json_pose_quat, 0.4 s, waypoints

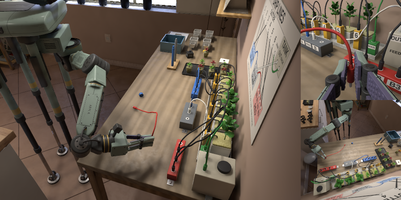R 628 -577 101, 95 23 -20, 24 -97 3, 10. Base. Camera 610 -1104 724, 4 78 -63, 100 -6 -1
{"arm": {"position": [0.628, -0.577, 0.101], "rotation": [0.063, -0.769, -0.102, -0.628], "gripper": 0.010}, "base": [0.000, 0.000, 0.000]}

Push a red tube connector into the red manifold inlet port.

{"arm": {"position": [0.724, -0.555, 0.100], "rotation": [0.013, -0.722, -0.032, -0.691], "gripper": 0.000}}
